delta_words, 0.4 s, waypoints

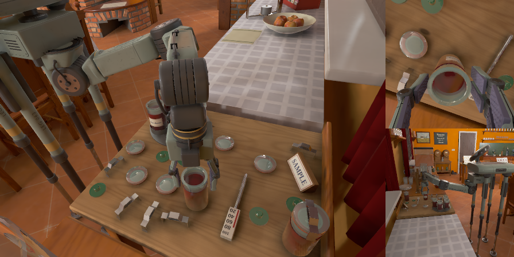R -24 410 297, 0 100 0, 100 0 0, 68. Base. Camera 504, -5 66 75, 100 7 0

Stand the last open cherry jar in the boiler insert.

R right 0 close 16 B500500500
